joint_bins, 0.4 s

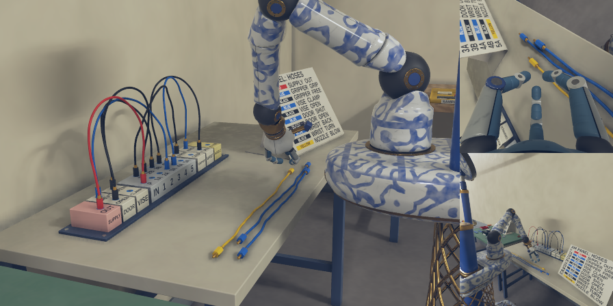R joints -23 53 -35 128 -64 20 -23, 374 -234 74, -8 -70 -71, 7 70 -71, 24, tips 0 -20 147, 18 10 146, -17 10 147. Torso joints 595. Base. Camera 110 1279 530, 27 -92 -27, -96 -27 -3

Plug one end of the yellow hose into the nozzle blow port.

127 140 126 125 125 120 137 44 128 128 128 128 128 128 128 128 128 128 128 128 128
